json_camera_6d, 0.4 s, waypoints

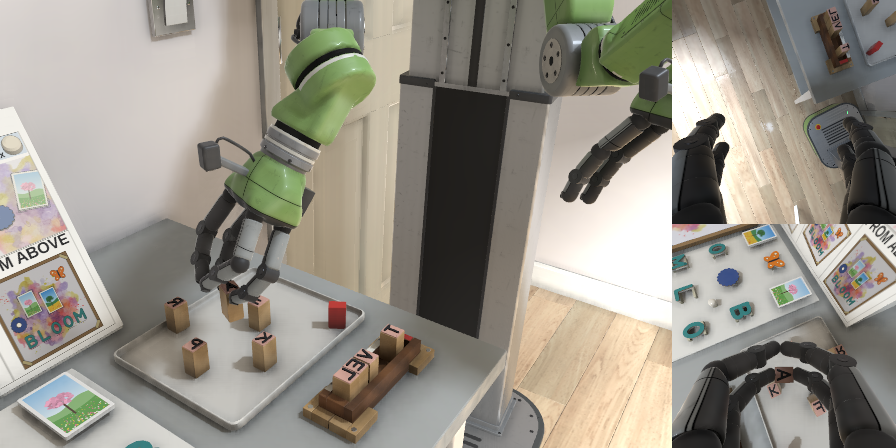R -128 63 679, -48 87 12, -52 -39 76, 0, tips 18 -11 141, 18 4 139, -18 16 145, -18 -17 145. L 306 -7 627, -25 92 29, -53 -38 75, 126, tips 18 74 147, 18 -74 147, -18 -74 147, -18 74 147. Camera 485, 0 -89 -45
{"right": {"position": [-0.128, 0.063, 0.679], "rotation": [-0.706, -0.309, -0.638, -0.517, -0.391, 0.761], "gripper": 0.000, "thumb": [0.018, -0.011, 0.141], "index": [0.018, 0.004, 0.139], "middle": [-0.018, 0.016, 0.145], "ring": [-0.018, -0.017, 0.145]}, "left": {"position": [0.306, -0.007, 0.627], "rotation": [-0.808, -0.032, -0.588, -0.534, -0.383, 0.754], "gripper": 0.126, "thumb": [0.018, 0.074, 0.147], "index": [0.018, -0.074, 0.147], "middle": [-0.018, -0.074, 0.147], "ring": [-0.018, 0.074, 0.147]}}

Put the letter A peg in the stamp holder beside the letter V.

{"right": {"position": [-0.030, 0.074, 0.665], "rotation": [-0.581, -0.239, -0.778, -0.709, -0.321, 0.627], "gripper": 0.000, "thumb": [0.018, 0.005, 0.132], "index": [0.018, -0.016, 0.124], "middle": [-0.018, -0.020, 0.123], "ring": [-0.018, 0.019, 0.124]}, "left": {"position": [0.306, -0.006, 0.626], "rotation": [-0.808, -0.033, -0.588, -0.534, -0.382, 0.754], "gripper": 0.126, "thumb": [0.018, 0.074, 0.147], "index": [0.018, -0.074, 0.147], "middle": [-0.018, -0.074, 0.147], "ring": [-0.018, 0.074, 0.147]}}
